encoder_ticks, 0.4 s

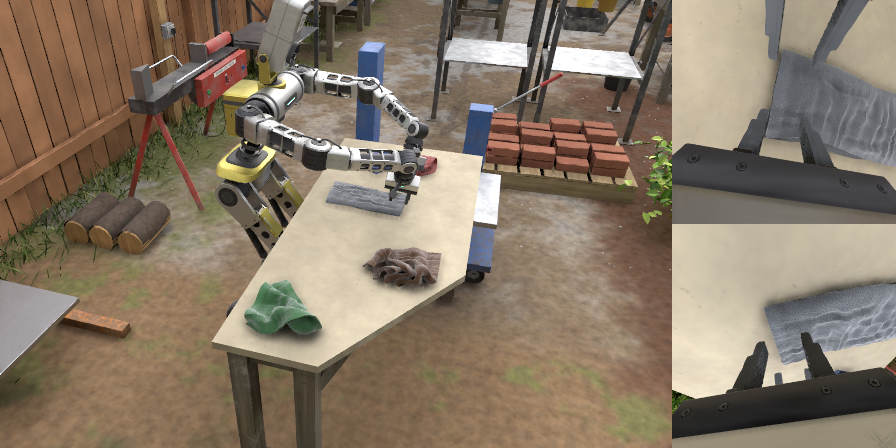R joints 85 25 -94 53 -66 79 -68, 559 -129 820, -14 38 -91, -99 -8 12, 44. L joints 89 3 -107 45 127 -67 -53, 554 -41 820, -9 -43 -90, -99 -3 12, 40. Torso joints 320. Base. Camera 831 -1738 1803, -25 79 -56, 95 30 1
3017,2329,975,2655,1302,2950,1271,44,3066,2082,830,2563,3488,1290,1440,40,320,0,0,2048

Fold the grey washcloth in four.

2981,2335,971,2653,1291,2914,1265,44,3022,2078,835,2536,3470,1299,1398,44,320,0,0,2048
